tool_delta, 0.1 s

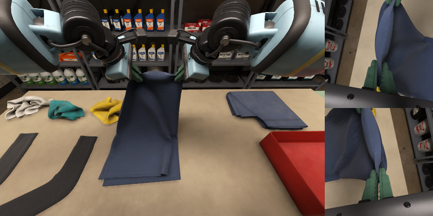R 55 238 381, -36 82 45, -2 -48 88, 5. L -81 236 379, 35 82 45, 1 48 -88, 8. Base. Head 0 46. Camera 1343, 0 72 70, 100 0 0

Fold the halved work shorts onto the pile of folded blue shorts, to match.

R509511475495500498495 L510490474506500501497 B500500500
